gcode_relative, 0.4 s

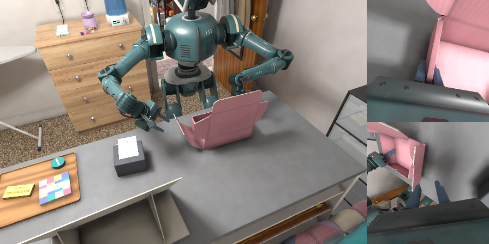R 516 -266 133, -16 59 -79, 46 -66 -59, 35. L 489 115 24, 48 3 -87, 8 -100 1, 12. Base. Camera 1260 -352 805, -73 17 -66, 25 97 -3

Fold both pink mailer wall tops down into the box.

T1 G91 G1 X-3.2 Y12.8 Z-33.5 A3.5 B8.4 C-13.5 S32.5
T2 G91 G1 X0.0 Y0.0 Z0.0 A0.0 B0.0 C0.0 S12.1
